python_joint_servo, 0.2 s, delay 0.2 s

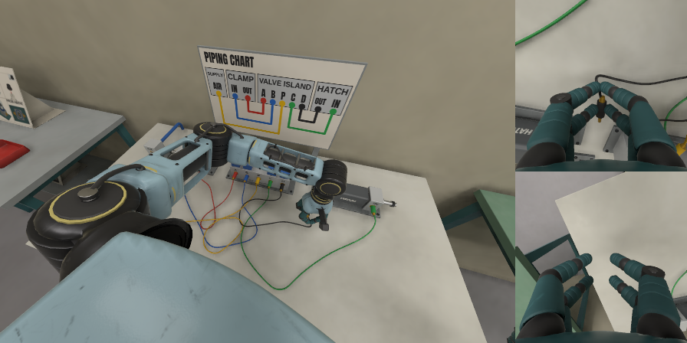R joints 75 102 -84 125 88 -81 -67, 331 -419 156, 0 0 -100, -1 100 0, 23, tips 19 -20 131, 19 20 131, -19 20 131, -19 -20 131. L joints 69 24 -90 99 70 -86 18, 416 35 63, -1 1 -100, -53 85 2, 0, tips 19 5 131, 19 -7 132, -19 -11 130, -19 12 130. Torso joints 774. Base. Head 34 52. Camera 116 41 618, 51 35 -78, 56 -83 0
right.servo_j([1.315, 1.787, -1.464, 2.187, 1.529, -1.419, -1.170])
right.gripper.move(0.023)
right.move_thumb(0.019, -0.020, 0.131)
right.move_index(0.019, 0.020, 0.131)
right.move_middle(-0.019, 0.020, 0.131)
right.move_ring(-0.019, -0.020, 0.131)
left.servo_j([1.211, 0.412, -1.567, 1.722, 1.225, -1.497, 0.307])
left.gripper.move(0.000)
left.move_thumb(0.019, 0.005, 0.131)
left.move_index(0.019, -0.007, 0.132)
left.move_middle(-0.019, -0.011, 0.130)
left.move_ring(-0.019, 0.012, 0.130)
torso.move(0.774)
base.move(0.000, 0.000, 0.000)
head.move(0.599, 0.901)

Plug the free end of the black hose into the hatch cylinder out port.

right.servo_j([1.316, 1.788, -1.463, 2.191, 1.529, -1.420, -1.167])
right.move_middle(-0.019, 0.020, 0.132)
right.move_ring(-0.019, -0.019, 0.131)
left.servo_j([1.230, 0.198, -1.553, 1.342, 1.254, -1.444, 0.018])
left.move_thumb(0.018, -0.023, 0.112)
left.move_index(0.019, 0.032, 0.101)
left.move_middle(-0.019, 0.025, 0.105)
left.move_ring(-0.019, -0.025, 0.105)
